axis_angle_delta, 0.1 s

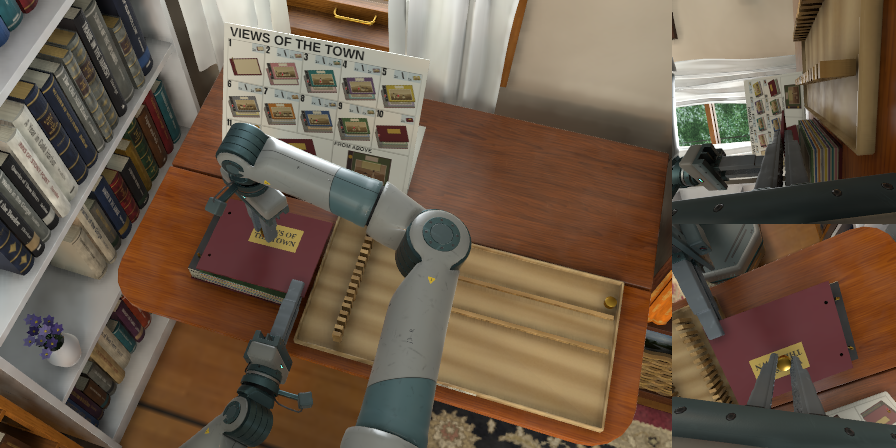R 665 -243 116, -1 -1 -100, 92 40 -1, 21. L 542 -265 81, 80 -60 0, -4 -6 -100, 4. Base. Camera -27 -204 1305, 48 -12 -87, -32 -94 -4

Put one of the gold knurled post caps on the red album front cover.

right position: 3.2 2.3 -0.3; rotation: 0.02 -0.05 1.00 12.5; gripper: 0.0
left position: 0.0 0.0 0.0; rotation: 0.13 -0.99 -0.11 0.3; gripper: 0.0
base: 0.0 0.0 0.0
